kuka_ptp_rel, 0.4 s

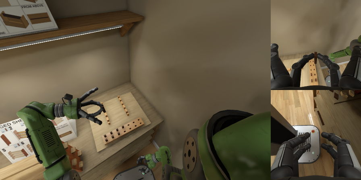R joints 36 -27 31 33 62 -85 -35, 183 -95 644, 0 71 -71, 100 0 0, 30, tips 18 -23 146, 18 23 146, -18 23 146, -18 -23 146. L joints 16 -24 72 75 143 -143 87, 426 50 1237, 0 -97 -24, -100 0 1, 126, tips 18 102 130, 18 -101 130, -18 -10 146, -18 10 146. Torso joints 817. Base. Head -18 48. Camera 107 -27 1662, 64 -21 -74, -31 -95 0

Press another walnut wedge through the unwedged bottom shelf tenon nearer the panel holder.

R: PTP_REL {A1 0.04, A2 0.12, A3 -0.06, A4 -0.08, A5 -0.01, A6 -0.04, A7 0.00}
R: GRIP(29.6)
L: PTP_REL {A1 -0.10, A2 0.09, A3 -0.06, A4 -0.04, A5 -0.17, A6 0.13, A7 -0.08}
SET_base({forward -17.2, left 75.4, turn_left 1.01})
